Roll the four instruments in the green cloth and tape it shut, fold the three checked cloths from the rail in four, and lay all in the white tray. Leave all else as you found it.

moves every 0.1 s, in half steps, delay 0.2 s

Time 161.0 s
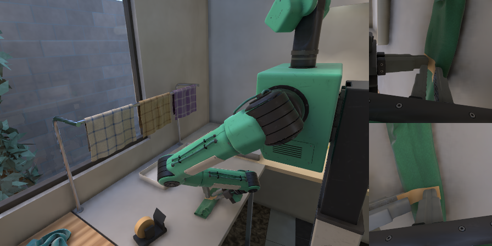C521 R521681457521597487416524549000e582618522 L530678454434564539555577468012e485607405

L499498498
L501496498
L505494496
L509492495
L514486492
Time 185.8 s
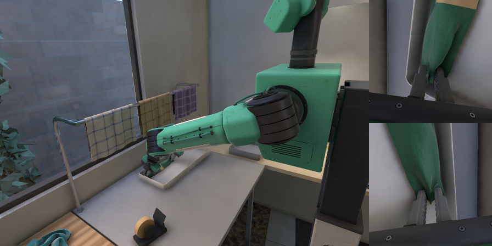C521 R467679555460587529429450550014e578600536 L435680510460587529570550449014e476583416

hold
R505490496 L505492494501500502500
R508484493502500501505 L508486493501500502505
R512474490503500503500 L514474490503502503500
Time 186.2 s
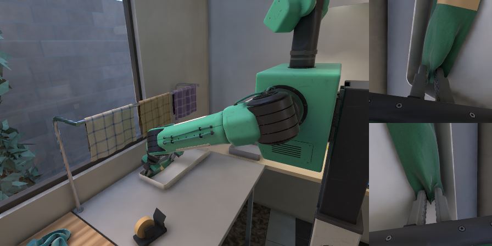C521 R467679555459587529429450550014e578600536 L435680510459587529571550450014e476583416

R516468485504500505509 L519468486504502505508
R518464478504500507500 L524466484504500507500
R518468471506500506508 L528468483504500507508
R517470468506500506500 L528470483506500506500
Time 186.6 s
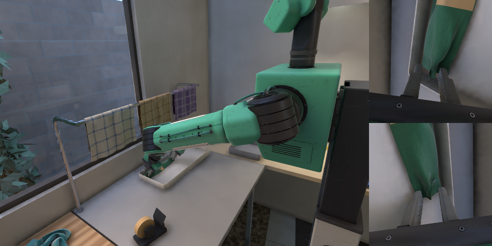C521 R469674553458585530431448549027e582599540 L437676509457585530569553450027e473579412

R517474466504500507507 L528474481506500506507e485482486
R516476464504500507500 L528476481504500507500e488484483
R515478468504500507500 L526476484504500505500e491492484
R511482474504500505500 L521484487503500503500e495496489
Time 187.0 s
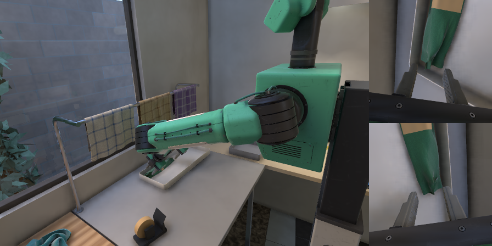C521 R472668547453582534433442547042e588599543 L443670505453581534566558453042e468575407

R507488483 L514490492501500504500
L506494494501500502500
R502498499500500500503 L501496498500500500503
hold
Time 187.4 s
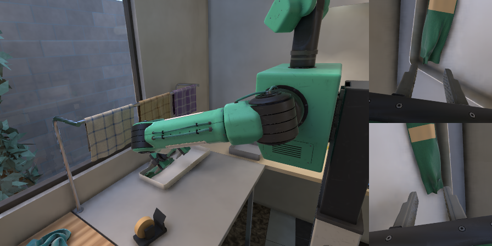C521 R475665542450579536436439546042e591600544 L447666503450579536564561454042e466573404

hold
R501496498
hold
hold
hold
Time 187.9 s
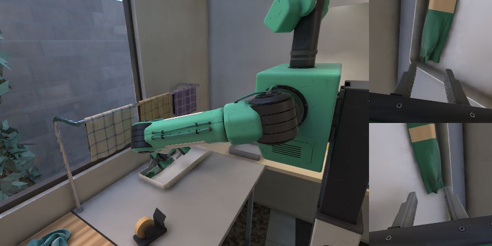C521 R475665542450579536436439546045e591600544 L447666503450579535564562454045e466573404

R505494494502500501500 L506494494502500501500
R510490486503500503500 L511490488503500503500
R518482476504500507500 L518482478504500507500
R524474468505500509500 L526474469505500509500
R533466457508500512500 L535466458508500512500
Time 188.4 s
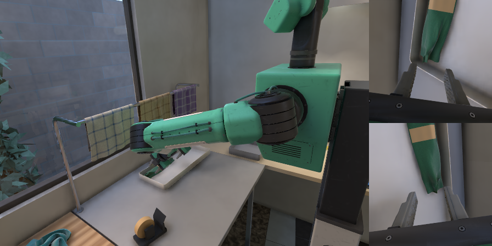C521 R475664541450578537436438545045e592600545 L448665502449578536564562455045e466573402

R538458447511500515500e528504508 L541458450510500514500
R542450439513498517500 L547450442513500515500
R546442438514498519500 L548442439514500519500e487490456
R543432441514500519500 L546434444513500521500e486482462
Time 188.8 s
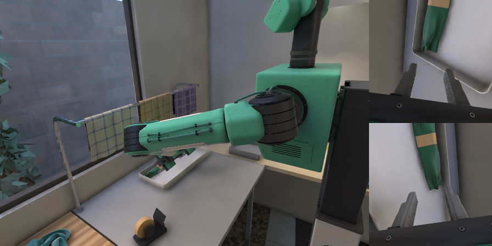C521 R482657532443571541442430541045e598602546 L455658493443571541558570459045e462571394

R536422447515500521500 L540424452513500521500e490484467
R525414459515500521500 L530414462515500521500e491480469
R516406470515500521500 L520406471515500521500e490472474
R509400481515500521500 L511402480515500521500e491464484
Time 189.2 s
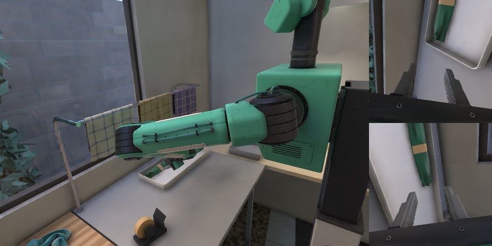C521 R491643519433557547453418533045e603603547 L465644482434558548547582466045e459568384

R504396486515500521500 L506396486513500521500e492460486
R501394489514500519500 L503394489513500521500e494460487
R501396489512500519500 L503396491514500519500e497462490
R500394492513500521500 L501396491514500519500e496460489
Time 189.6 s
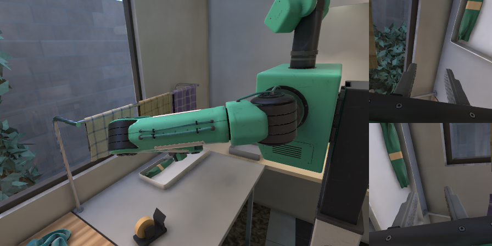C521 R493622514426541553466409523045e602600549 L467623477426541553534591476045e457560380

R500394492515500521500 L500394492515498521500e497462490
R494394495514500519500 L496394495512498519500e496458489
R488398502513500517500 L492398500512500517500e498454486
R480396508512500517500 L482398510512500517500e498454486
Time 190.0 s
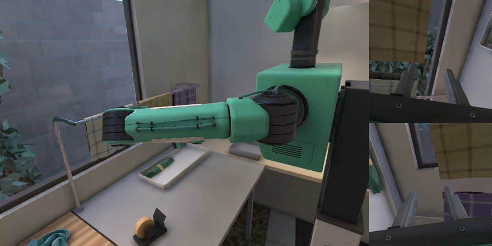C521 R493602513421527556478404516045e599595551 L467603475422527556522596484045e456551377

R471402515511500515500 L474404516512500517500e501460491
R467412523510500514500 L467412523511500515500e502460493
R466426525508500512500 L465424523510500512500e501464491
R469440522505500509500 L469438522507500508500
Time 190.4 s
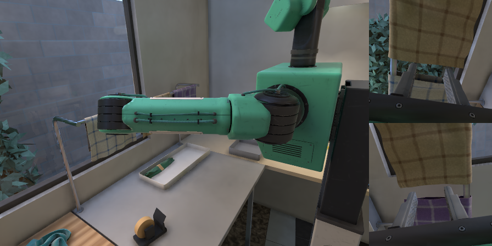C521 R489577514419510557492400505045e593587553 L463579477419510558508600494045e456542374

R476454518504500507500 L478452517504500507500
R486468510504500505500 L486468510
R493480504503500503500 L494480506503500503500
R498490501 L499490502
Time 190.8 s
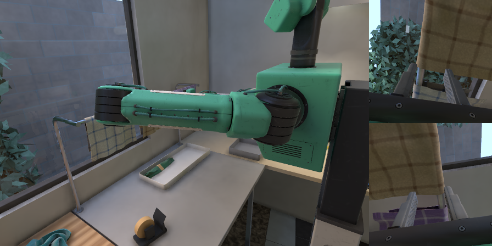C521 R482564519418502558499400501045e590581554 L456566481419501558501600499045e456536373

hold
L501498498
hold
R502498499500500500503 L502498499500500500503
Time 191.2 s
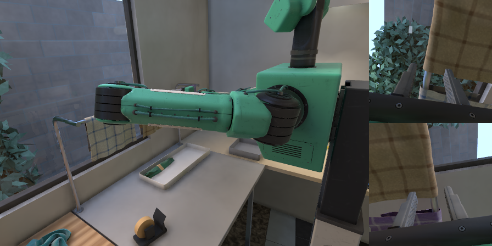C521 R481562520418500558500400500045e589580554 L455563482419499558500600501045e457535373

R500500500 L500500500
R499502504500500500505 L498502501500500500504
R496506507 L492506502
R495510510500500500505 L487508506498500501505
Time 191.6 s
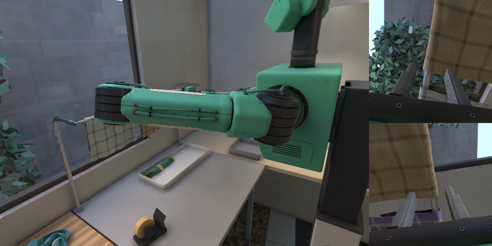C521 R481562520418500558500400500048e589580554 L455563482419499558500600501048e457535373

R493512511 L485510507
R491512513 L485510507500500500503
R490510514 L485508507
R490508514 L484504509e500498506
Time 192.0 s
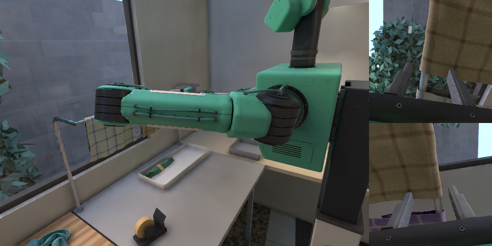C521 R479564523419500558500400500058e590581554 L452565484419500558500600500057e456536373

R487502512 L485500511
R485500513500500500503 L485498513
R485498511 L485500511
R484498509 L486498510
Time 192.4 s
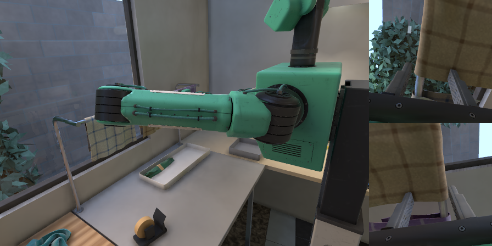C521 R476566525419500558500400500058e591581554 L449567486419500558500600500060e456536374

R489498505501500502497 L490498507
R495498504 L495498504
R501496502500500500500
R502496499
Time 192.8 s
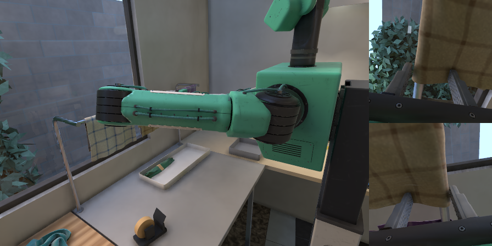C521 R473566528419500558500400500061e590581553 L445567489419500558500600500060e456537374

hold
hold
hold
R502498499500500500503
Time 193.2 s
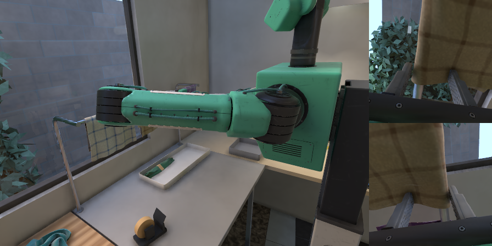C521 R472566529419500558500400500058e590581553 L444567489419500558500600500060e456537374

hold
hold
R503498497
hold
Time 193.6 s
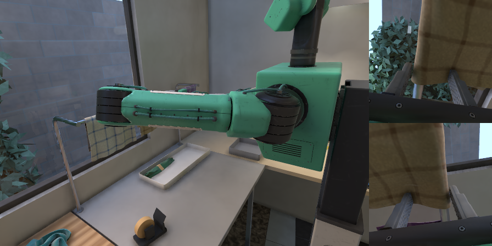C521 R472566529419500558500400500061e590581553 L444567489419500558500600500060e456537374

hold
hold
R502496499500500500497 L502496499500500500497
R502494499 L502494499
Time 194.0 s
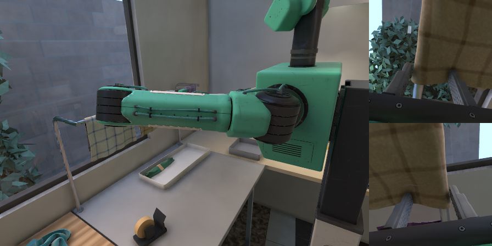C521 R472566529419500558500400500061e589581553 L444567489419500558500600500060e456537374

R502492499500500500497 L502492499500500500497
R503492497 L502490499
R503490497500500500497 L502490499500500500497
R501490498 L501490498
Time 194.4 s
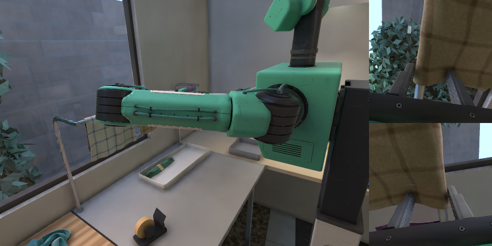C521 R472566529419500558500400500055e589581553 L444566489419500558500600500054e456536374

R502492499500500500497 L501490498500498500497
R502492499 L502490499
R502490499500500500497 L504490501500500500497
R504490499 L504490499
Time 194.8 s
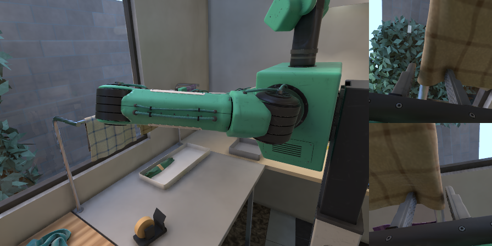C521 R472564528419500558500400500049e589580554 L444564489418500558500600500048e456536374

R503492497500500500497e497492505 L501492498500500500497
R501494498 L501494498e503490503
R502496499500500500497 L502496499500500500497e502494506
hold
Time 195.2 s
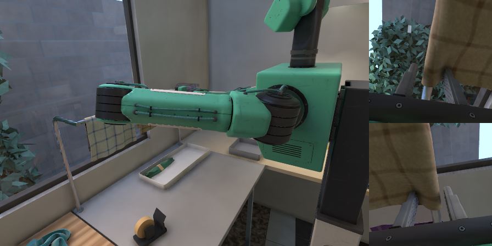C521 R472563528418500558500400500043e589579554 L444563489418500558500600500042e457535374

R504498499501500502497 L504498499500500500497
L503498497
R501498498500500500497 L501498498500500500497
hold
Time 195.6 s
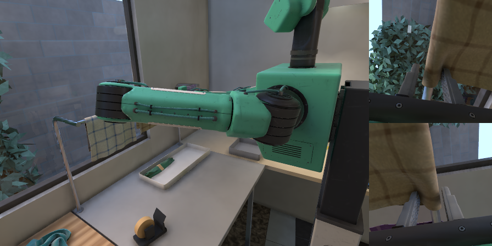C521 R472562528418500558500400500037e589578554 L444563489418500558500600500036e457534374

R502498499500500500497 L502498499500500500497
hold
R502498499500500500497 L504498501500500500497
hold
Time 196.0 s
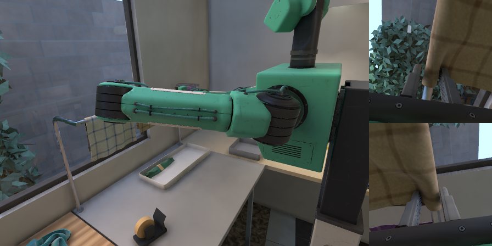C521 R472562528418500558500400500031e588579554 L444563489418500558500600500030e457534374

R504498499500500500497 L504498499500500500497
R504498499
R502498499500500500497
hold
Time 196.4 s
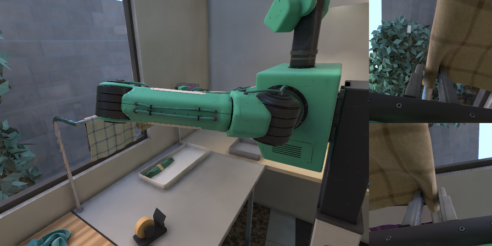C521 R472562528418500558500400500025e589579554 L444563489418501558500600499024e457534374

hold
hold
hold
hold
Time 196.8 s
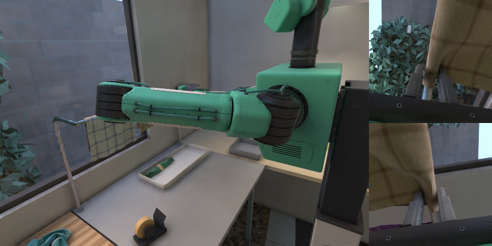C521 R472562528418500558500400500022e589578554 L445563489418501558500600500024e457534374

R501500498500500500497 L502498499500500500497
hold
R502502499500500500497 L502496499501500502497
hold
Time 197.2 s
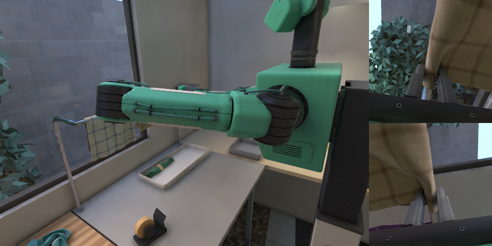C521 R472562528418500558500400500020e588578554 L445563489418501558501600499021e457534374

L502494499500500500497
hold
hold
hold
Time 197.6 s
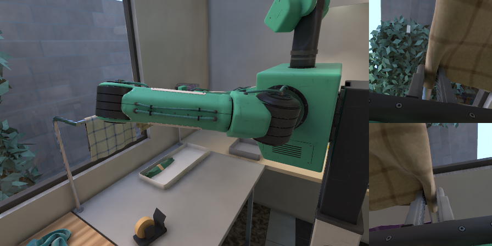C521 R472562528418499558501400500019e589579554 L445563489418501558501600499019e457534374

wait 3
R504502499
hold
hold
R503502497 L504494499
R505502496 L505494496
R507502496
R508502493 L507494496
R510502493 L509494495
L510494493
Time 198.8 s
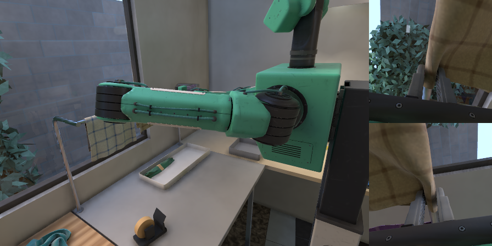C521 R472562528418499558501400500019e589579554 L445563489418502558501600499019e457534374

R509502495 L510494493
R510502493 L511494495
R510502493 L511494495
R508502493
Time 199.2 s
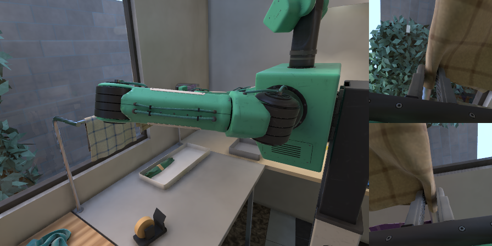C521 R473562528418499558501400500019e589579554 L445563488418502558501600499019e457534374

R509502495 L509494495
R509502495499500498497 L509494495
R507500496 L508494498
R505500496499500498497 L506496498501500502497
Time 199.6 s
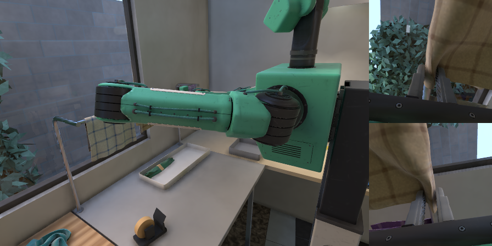C521 R474562527418499558501400500017e589579554 L446563488418502558501600499018e457534373

L504498499
R504498499500500500497 L503500497501500502497
R505498496 L503500497
R505498496500500500497 L503502497500500500497
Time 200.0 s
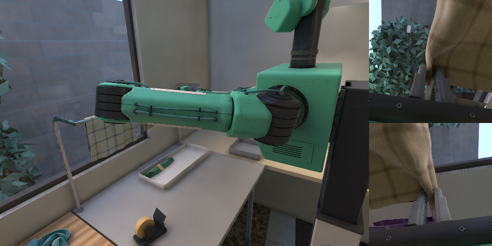C521 R475562526418500558500400500013e589579554 L448562487418501558501600499014e457534373

R507498496 L505502496
R506500498500500500497 L506502498500500500497
R505498496 L508500498
L507498496
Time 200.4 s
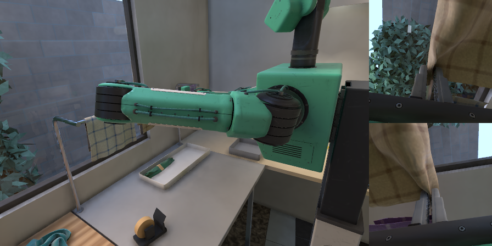C521 R476562526418500558500400500005e590579554 L448562487418501558500600500012e457534373

R505496496
L503498497
R502498499500500500507
R502498499
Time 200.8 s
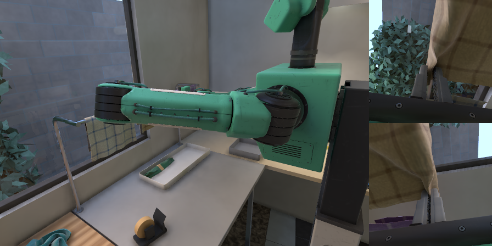C521 R477562525418500558500400500003e590579554 L449563486418500558500600500011e457535373

hold
hold
hold
hold
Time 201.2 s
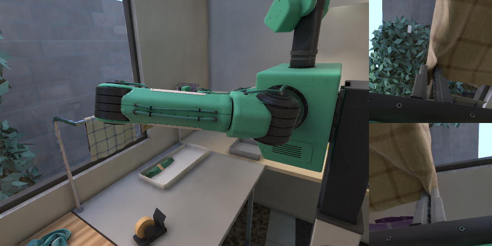C521 R477562525418500558500400500003e590579554 L449563486418500558500600500011e457535373

hold
hold
hold
hold
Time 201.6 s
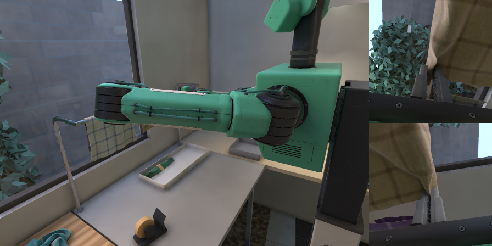C521 R477562525418500558500400500003e590579554 L449563486418500558500600500011e457535373

hold
hold
hold
hold
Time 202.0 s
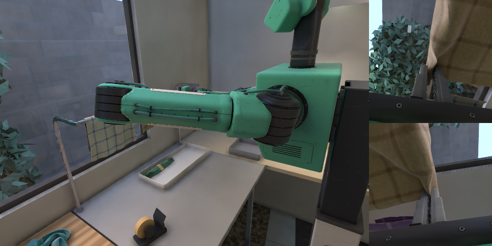C521 R477562525418500558500400500003e590579554 L449563486418501558500600500011e457535373

hold
hold
hold
hold
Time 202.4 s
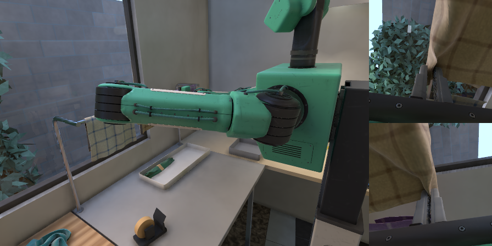C521 R477562525418500558500400500003e590579554 L449563486418501558500600500011e457535373

hold
hold
hold
hold
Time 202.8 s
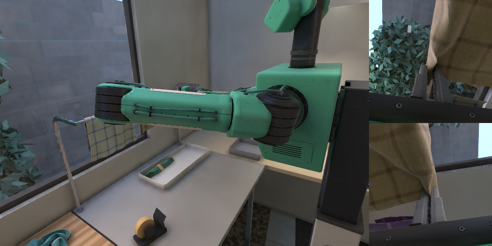C521 R477562525418500558500400500003e590579554 L449563486418500558500600500011e457535373

R501498498500500500492 L502498499500500500496
hold
hold
hold
L503498497500500500496
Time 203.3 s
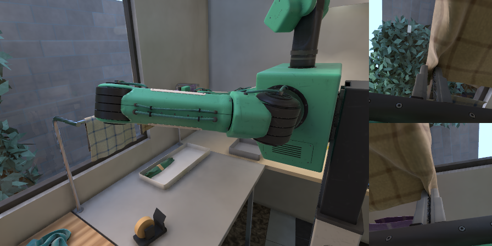C521 R476562525418500558500400500003e590579554 L449563486418501558500600500010e457535373

hold
R504498499
hold
hold
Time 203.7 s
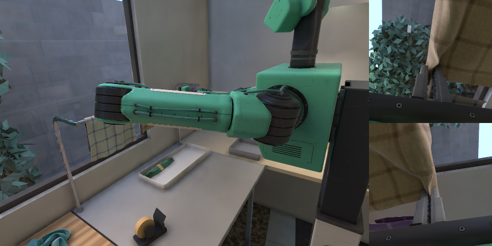C521 R476562525418500558500400500003e590579554 L449563486418501558501600500009e457535373

R502498499
hold
hold
hold
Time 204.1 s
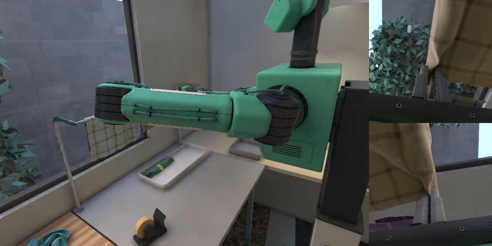C521 R477562525418500558500400500003e590579554 L449563486418501558501600500009e457535373

hold
R505490496498500499500 L506490498498500499500
R506478494497500497500 L509480495497500497500
R512460490493500492500 L516462491493500492500e506466494
R515446487490500486500 L521448487490500486500
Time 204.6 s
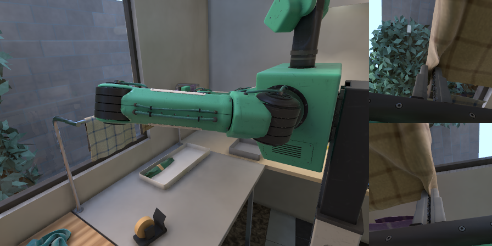C521 R477562525418501558499400500003e590579554 L449562486418501558501600499009e457534373

R521432485486500481500e476448503 L524434484488500481500
R524424482483502478500e471440502 L528428483487500477500
R526422482482502476500e465438496 L530424482485500477500
R526424482482500476500e467440493 L530424481482500476500
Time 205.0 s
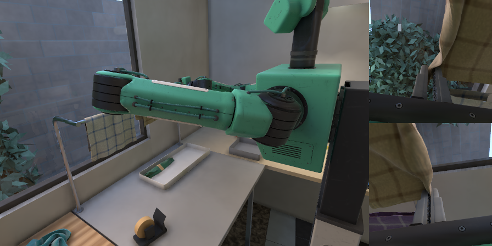C521 R479551523419513557490401508003e586572555 L453552484419513557511599492009e458525370

R528430481482500476500 L531430478482498474500
R531440478484498474500 L535440477482498474500
R532456476484496474500 L542458473484496474500
R534474475484492474500e494458500 L547476469484492474500
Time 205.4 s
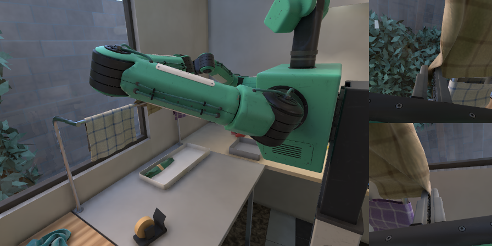C521 R484537520423532555474405519003e579558554 L458538480423532555526595481009e462512365

R538492474484490474500e506454506 L552492465484490474500
R540506475484488474500e518458511 L558506464484488474497e502486508
R540518473484486476500e522468512 L560518463486486475500e507484517
R535528472486484475500e525478513 L558530464489484476500e508486519
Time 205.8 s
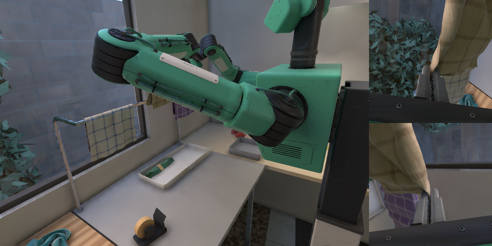C521 R492530514430555545453416529003e577548553 L468531473430555545547583471003e465505365

R530536474489482476500e527482515 L557534466489482478500
R524542476491482478500e527488515 L555540467489482478500
R519546480491480478500e525496513 L551546470491480478500
R517550480492478480500e517506507 L552552472493478477500
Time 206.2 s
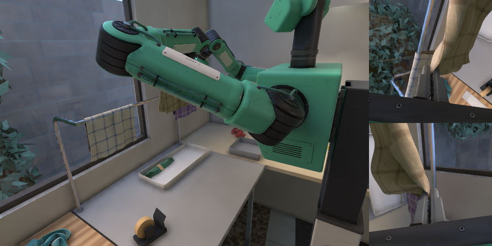C521 R498534509436569533437428530003e582542556 L479536466436569533562572470003e467502368

R513552481494478479500 L551556474495476478500e500502527
R512558484496476480500 L551560476495474478500e507490523
R508560485496476480500 L549560477495474478500e505494524
R508558485496476480500 L549560477496476480500e497510526
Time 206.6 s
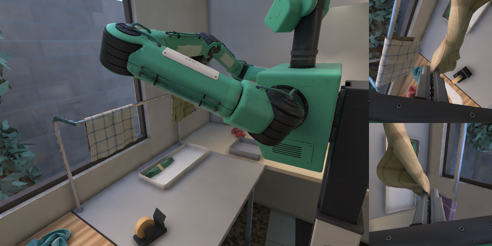C521 R502545504444580519423441524003e586543558 L489546460444580520577560476003e467502374

R505560484496474480500 L548562479496476480500e492522530
R505560482497474482500 L546562480498474480500e492526530
R503560482499474482500 L547560482498474480500
R503560482501474483500 L545560484500474481500
